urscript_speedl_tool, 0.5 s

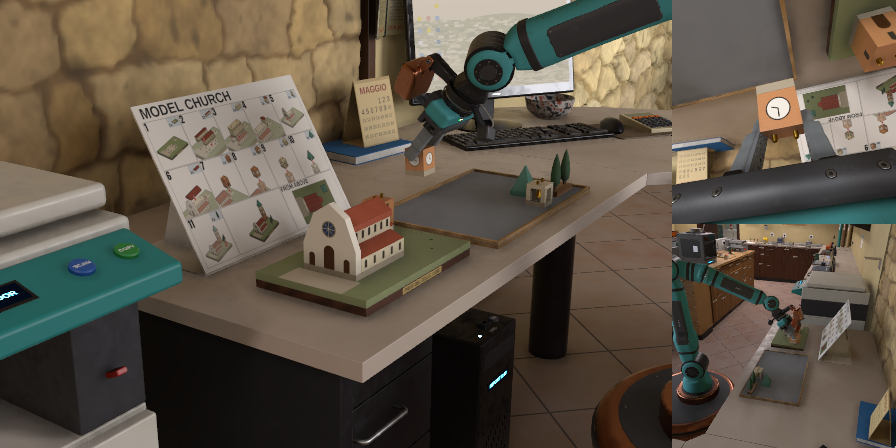R 150 385 1627, -50 78 37, -59 1 -80, 39. Camera 535, 0 31 95, 100 1 0

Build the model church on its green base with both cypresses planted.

speedl(in_tool([-0.014, 0.207, -0.007, 0.01, -0.09, 0.00]), a=5)
rq_move(189)
